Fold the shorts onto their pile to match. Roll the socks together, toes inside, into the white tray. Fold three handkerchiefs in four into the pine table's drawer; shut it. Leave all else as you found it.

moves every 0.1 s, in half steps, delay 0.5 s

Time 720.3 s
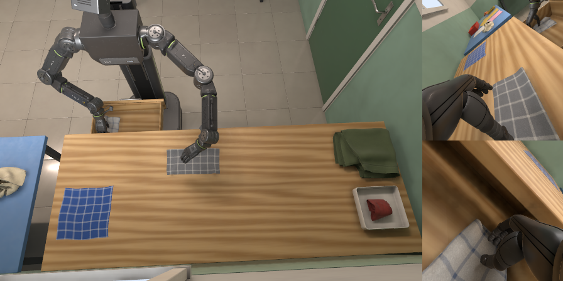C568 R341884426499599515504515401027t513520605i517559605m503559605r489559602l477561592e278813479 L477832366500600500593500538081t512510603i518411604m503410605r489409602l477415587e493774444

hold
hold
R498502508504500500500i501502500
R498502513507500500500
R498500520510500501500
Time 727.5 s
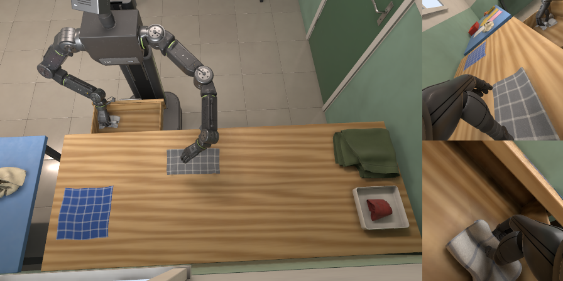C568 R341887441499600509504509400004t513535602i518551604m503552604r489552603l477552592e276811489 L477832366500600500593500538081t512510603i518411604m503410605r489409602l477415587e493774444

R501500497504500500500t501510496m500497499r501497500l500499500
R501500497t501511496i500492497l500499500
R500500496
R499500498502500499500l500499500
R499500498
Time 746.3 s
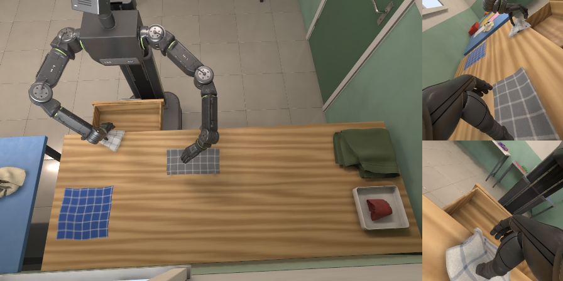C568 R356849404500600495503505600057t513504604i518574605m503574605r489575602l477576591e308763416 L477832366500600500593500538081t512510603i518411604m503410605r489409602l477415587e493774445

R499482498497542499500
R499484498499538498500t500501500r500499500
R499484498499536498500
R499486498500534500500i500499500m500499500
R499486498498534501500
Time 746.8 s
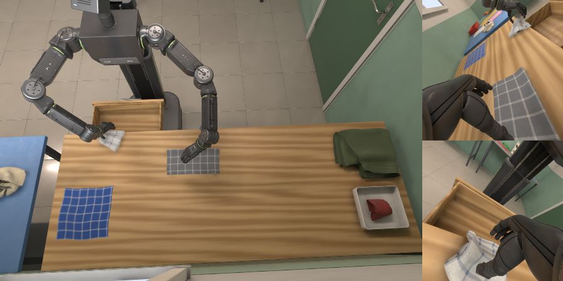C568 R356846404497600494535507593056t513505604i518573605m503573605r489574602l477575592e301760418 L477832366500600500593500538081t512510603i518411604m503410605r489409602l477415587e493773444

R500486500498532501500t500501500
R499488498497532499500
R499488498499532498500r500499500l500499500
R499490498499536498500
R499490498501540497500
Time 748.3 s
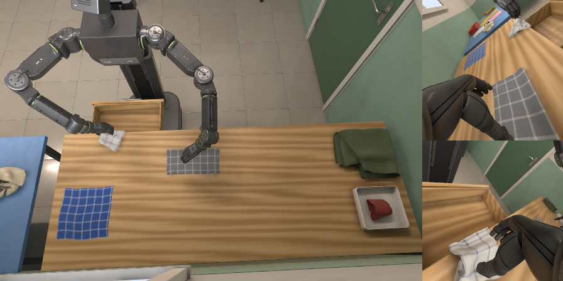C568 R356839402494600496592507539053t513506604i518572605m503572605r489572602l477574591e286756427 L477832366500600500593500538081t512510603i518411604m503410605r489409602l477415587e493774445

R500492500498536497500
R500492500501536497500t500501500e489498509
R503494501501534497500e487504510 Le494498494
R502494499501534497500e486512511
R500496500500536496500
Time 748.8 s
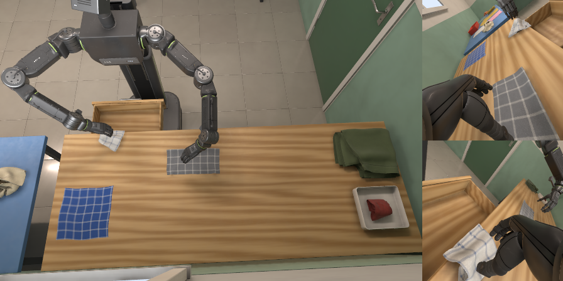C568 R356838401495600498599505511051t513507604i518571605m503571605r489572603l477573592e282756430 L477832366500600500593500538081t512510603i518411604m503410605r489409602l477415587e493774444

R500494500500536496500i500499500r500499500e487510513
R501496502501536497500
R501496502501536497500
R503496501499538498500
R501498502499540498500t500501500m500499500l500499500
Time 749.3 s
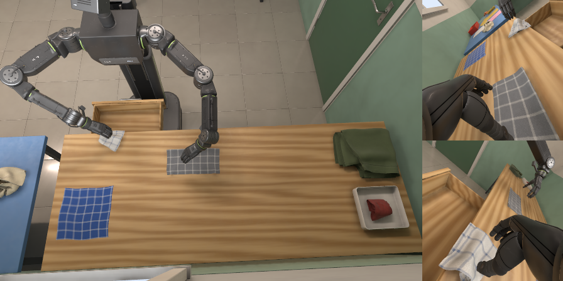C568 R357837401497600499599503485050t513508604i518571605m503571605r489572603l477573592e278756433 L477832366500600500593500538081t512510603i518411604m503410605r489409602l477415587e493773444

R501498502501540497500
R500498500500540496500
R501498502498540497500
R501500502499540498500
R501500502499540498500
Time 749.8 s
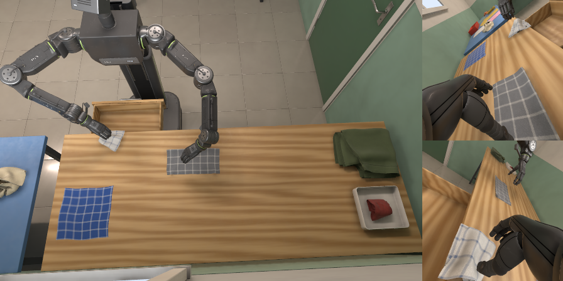C568 R357836400498600500591502460050t513508604i518570605m503571605r489571603l477573592e276757436 L477832366500600500593500538081t512510603i518411604m503410605r489409602l477415587e493773444

R501500502499540498500
R501500502497540499500
R501502502497542499500
R501502502497544499500
R501502502497544499500e518524487
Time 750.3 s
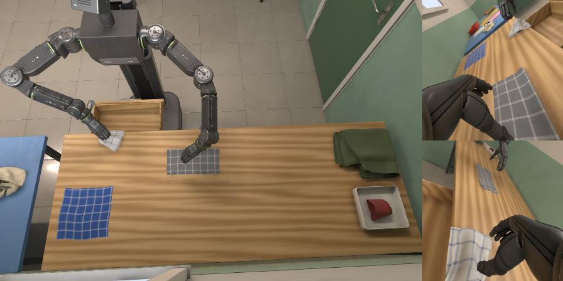C568 R357836400500600500576500435049t513509604i518570605m503570605r489571603l477572592e273764438 L477832366500600500593500538081t512510603i518411604m503410605r489409602l477415587e493773444

R501502502497544499500
R501504502497544499500
R502502503497544499500
R502504503497544499500
R502504503497542499500e529520478
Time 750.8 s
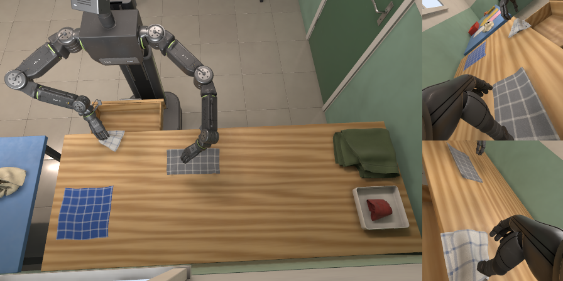C568 R358836400500600499552499415049t513509604i518570605m503570605r489571603l477572592e274770439 L477832366500600500593500538081t512510603i518411604m503410605r489409602l477415587e493773444

R501504502499540498500
R501504502500536500500e535496469
R502502503500534500500e541464456
R502502503498530501500e550430443
R501500502498528501500e557420444
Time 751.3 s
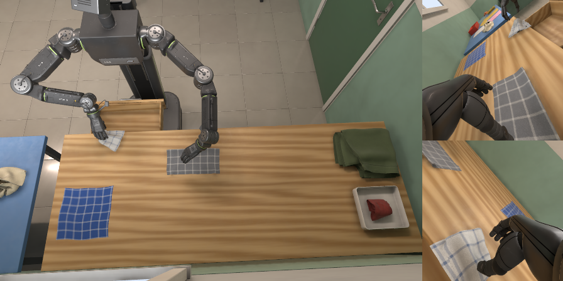C568 R358837400500600497519497402049t513509604i518570605m503570605r489571603l477572592e280776435 L477832366500600500593500538081t512510603i518411604m503410605r489409602l477415587e493774444

R498500501498522501500e554430455
R497500499500518500500e541444468
hold
hold
hold
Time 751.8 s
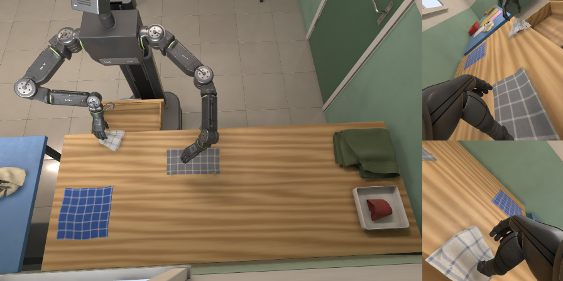C568 R359838400500600496495496400049t513509604i518570605m503570605r489571603l477572592e288768426 L477832366500600500593500538081t512510603i518411604m503410605r489409602l477415587e493774444

R499498503
hold
Rt500502500i500498500m500498500r500499500l500499500
R501510497500494500500t500504500m500499500r500498500
R503522489503488501500t500501500i500499500m500499500r500499500l500498500
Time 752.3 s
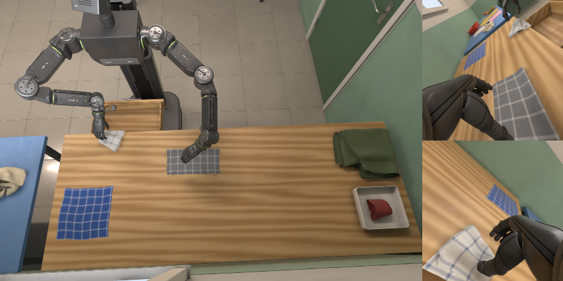C568 R359838400500600496487496401049t513509604i518570605m503570605r489571603l477572592e294761422 L477832366500600500593500538081t512510603i518411604m503410605r489409602l477415587e493774445

R504536483503482501500t500502500i500499500m500499500r500497500l500498500
R505544481504478500500t500508500i500495500m500497500r500496500l500497500
R504546483504478500500t500502500i500497500e506514499
R502542487502482499500t500506500i500497500e508512498
R501534494502488499500t500498500i499500500
R500530500m500499500
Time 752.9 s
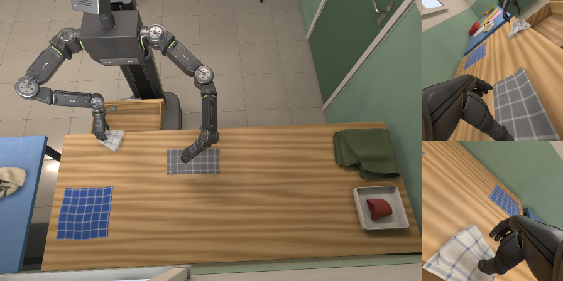C568 R359840399500600497491497400045t513511604i518569605m503569605r489569603l477570592e294762422 L477832366500600500593500538081t512510603i518411604m503410605r489409602l477415587e493774445

R498526501
R498524501
R498520501497500499500i501500500
R499518503
R499514503
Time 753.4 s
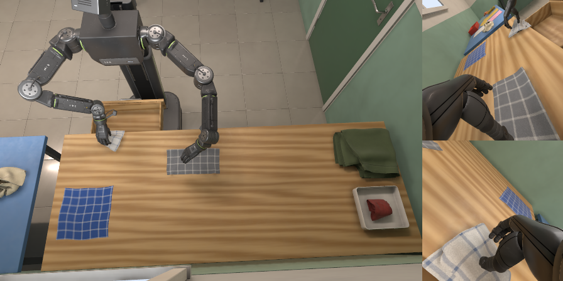C568 R360849396500600500504500400038t513515604i517565605m503566605r490566603l477568592e295765422 L477832366500600500593500538081t512510603i518411604m503410605r489409602l477415587e493774445

R498510501
R498506504
R498504508
R498504515r500501499
R496502521
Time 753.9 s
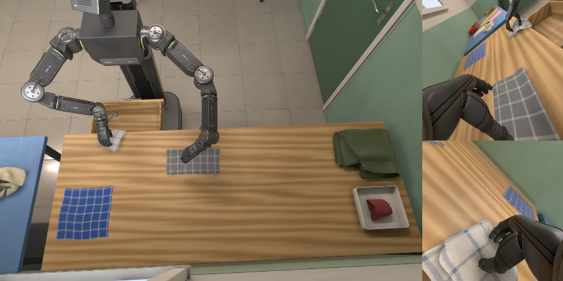C568 R360854396500600499504499400039t513513604i518565605m504565605r490565603l477568592e296769422 L477832366500600500593500538081t512510603i518411604m503410605r489409602l477415587e493774445

R497502525
R496502528t499499500
R498502527
R498502523r500500501e503504501
R498502515e503498498
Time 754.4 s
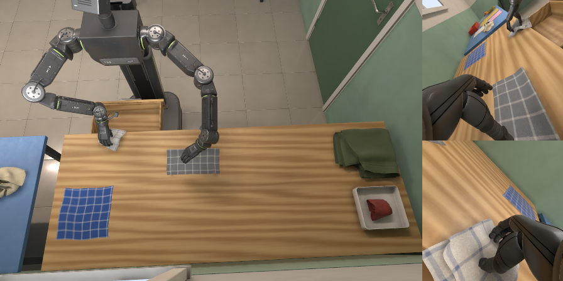C568 R360855397500600499504499400039t513514604i518565605m503566605r490566602l477568592e295770422 L477832366500600500593500538081t512510603i518411604m503410605r489409602l477415587e493774444

hold
Rr500499500
hold
R498502504t501499500
hold
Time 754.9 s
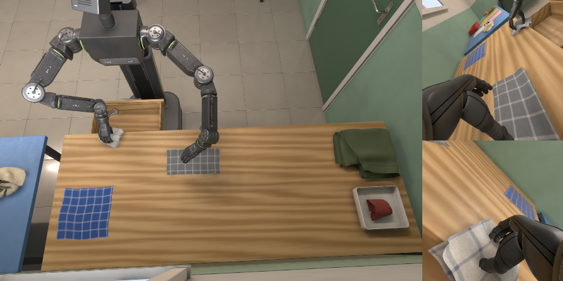C568 R360855402500600498504498400039t512514604i518565605m503566605r490567602l477568592e295770422 L477832366500600500593500538081t512510603i518411604m503410605r489409602l477415587e493774444

R498498504t501498500i500501500r500501500l500501500
R498492504497500499500t500498500m499500500
R498484504t500497500i500502500m499501500l500502500
R499474506494500499500t500499500r500501500l500501500
R499470506493500500500t500499500i500502500m500502500r500502500l500502500
R499468506488498500500m501502500
R498468513483494499500t500497500i500503500m501504500r500503500l500502500
R499466529476486499500l500502500
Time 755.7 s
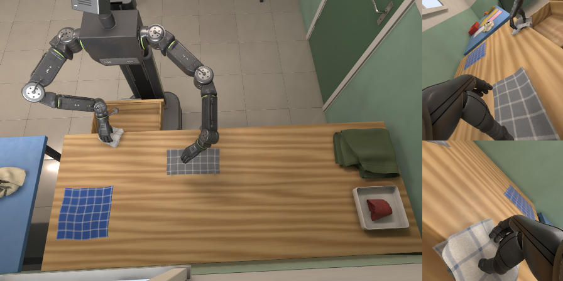C568 R360854402500600498504498400042t513512604i518566605m503566605r490567602l477568592e295770422 L477832366500600500593500538081t512510603i518411604m503410605r489409602l477415587e493774444

R500470538475484497500m500502500r500502500l500502500e473524521
R500478531482488497500e460550539
R499490517489494497500e453568550
Re456572555
Re463574558
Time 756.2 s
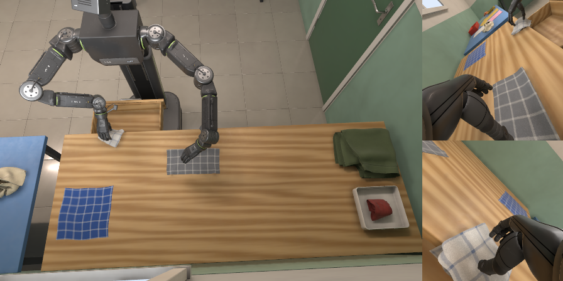C568 R360848403501599490506490401046t513510604i518569605m503569605r490569602l477571592e293769423 L477832366500600500593500538081t512510603i518411604m503410605r489409602l477415587e493774445

R498500501e469578564
Re474580568
Re479578569
Re486574569
Re494570570
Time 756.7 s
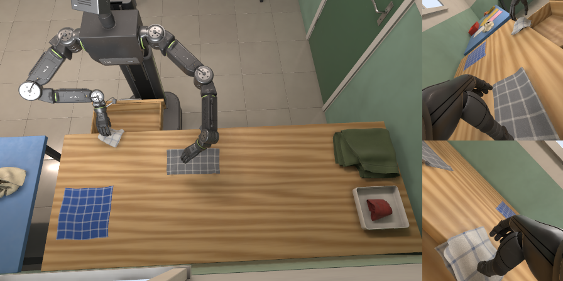C568 R360845408503598480513480403049t512508604i518570605m503570605r490571602l477573592e286778430 L477832366500600500593500538081t512510603i518411604m503410605r489409602l477415587e493774444

Re501570570
Re506568571
Re514568572
Re520568575
Re527568578
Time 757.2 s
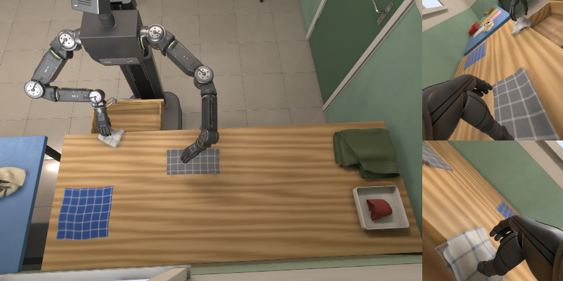C568 R360845407503598480513480403049t512508604i518570605m503570605r490571602l477572592e280794444 L477832366500600500593500538081t512510603i518411604m503410605r489409602l477415587e493774444

Re536568581
Re545568585
Re555566586
Re566564588
Re578560588
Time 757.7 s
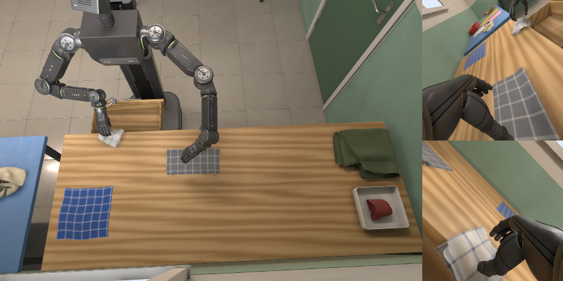C568 R360845407503598480513480403049t512508604i518570605m503570605r490571602l477572592e282809459 L477832366500600500593500538081t512510603i518411604m503410605r489409602l477415587e493774444

Re590554588
R497498514493498500500t500498500i500502500m500502500r500502500l500502500e572536590
R498494534481492500500e526510592
R499498555470490497500t500497500i500503500m500503500r500503500l501501500
R499506567462490495500
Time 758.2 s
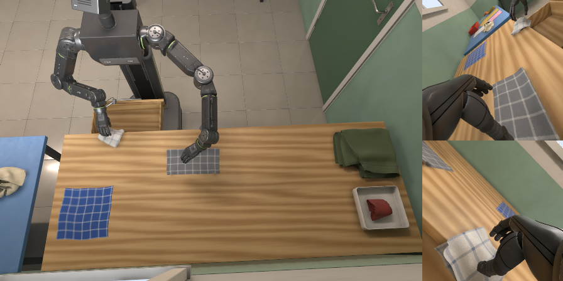C568 R360845407504598480513480403049t512508604i518570605m503570605r490571602l477572592e291822477 L477832366500600500593500538081t512510603i518411604m503410605r489409602l477415587e493774444

R501518570461492494500t500497500i500503500m500503500r500503500l500502499
R503526569461494491500
R503530566467494492500t500497500i500503500m500503500r500503500l500504499
R504528556472496493500
R504522545481496495500l500501500
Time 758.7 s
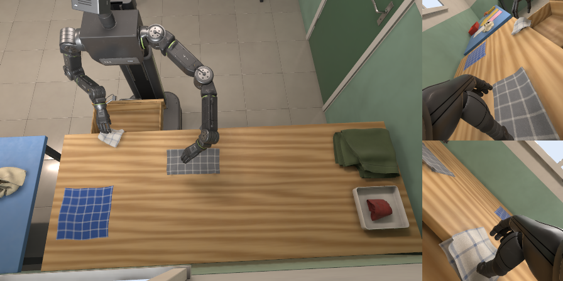C568 R360844413505595470516470406054t512506604i518573605m503573605r490573602l477574592e301828496 L477832366500600500593500538081t512510603i518411604m503410605r489409602l477415587e493774444

hold
hold
R499502503
hold
hold
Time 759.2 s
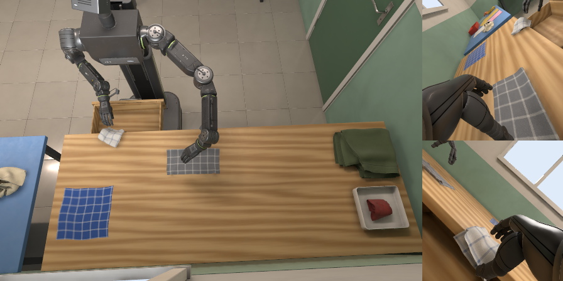C568 R360849425511585448518447417061t512503604i518576605m503576605r489577602l477578590e299821521 L477832366500600500593500538081t512510603i518411604m503410605r489409602l477415587e493774444

R501506497494502499500t500498500i500502500m500502500r500502500l500502499
R502516492492502498500
R502524485487504498500t500496500i499504500m500504500r500504500l500504499
R503528482487506498500t500498500i499502500m500502500r500502500l500501500e561512514
R504530479485506498500t500496500i500504500m500504500r500504500l500503499e573512516
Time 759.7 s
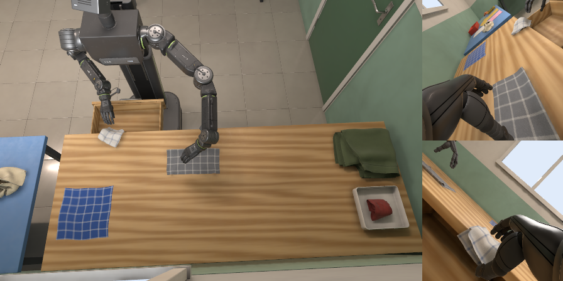C568 R360850427512583446518444419061t512502604i518576605m503576605r489577602l477578591e302819527 L477832366500600500593500538081t512510603i518411604m503410605r489409602l477415587e493774444

R504530479483506496500i500502500m500502500e564514505
R504528476483508496500t500495500i500504500m500505500r500505500l500504498e537518487
R502522473485508498500t500498500i500502500m500502500r500502500l500502499e501522464
R501516467483510499500t500496500i500504500m500505500r500504500l500503498e484524451
R500512465483510499500m500503500e486524450
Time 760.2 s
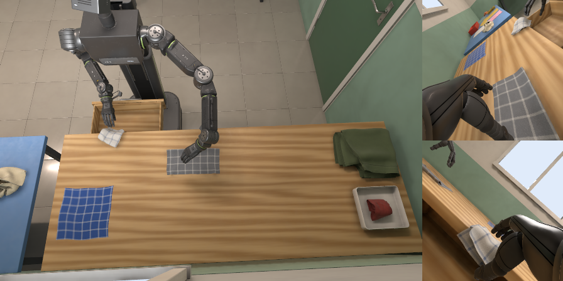C568 R361855423511578438514437423069t512499604i517580605m503580605r489580602l477580590e312821530 L477832366500600500593500538081t512510603i518411604m503410605r489409602l477415587e493774444

R500506465486510497500t500497500i500503500m500503500r500503500l500503498
R501502467492506498500
R499498468494504499500
R499498468e505514471
R500496469500502500500e501512471
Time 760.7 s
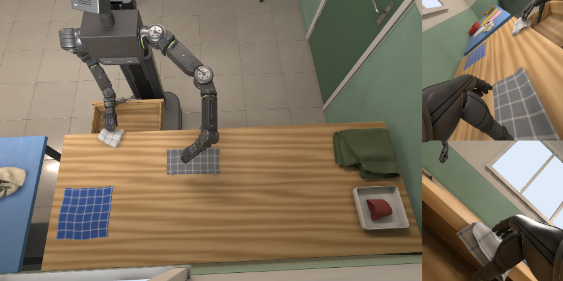C568 R362859417509571430509429430079t512493604i518586605m503585605r489585602l477583588e316824526 L477832366500600500593500538081t512510603i518411604m503410605r489409602l477415587e493774444

R499494472500502500500t501501500e499510472
R497494480
R497492488500502500500t500502501i500499500m500498500r500498500l499501499
R497486495503502501500t500504501m500499500r500494500l499499501e507502500
R499478498504500500500t500501501i500501500m500498500r500499500l499500500e505500504
